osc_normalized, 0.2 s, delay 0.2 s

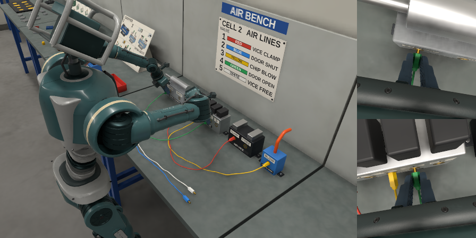R 614 -1 55, 46 0 -89, 1 -100 1, 14. L 619 358 55, 43 -2 -90, -2 -100 1, 14. Base. Camera -229 -903 943, 48 65 -58, 81 -59 0

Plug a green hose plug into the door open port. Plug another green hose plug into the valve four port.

[0.043, -0.001, 0.001, 0.000, 0.000, 0.000, 0.99, 0.045, -0.003, 0.001, 0.000, 0.000, 0.000, 0.99, 0.000, 0.000, 0.000]
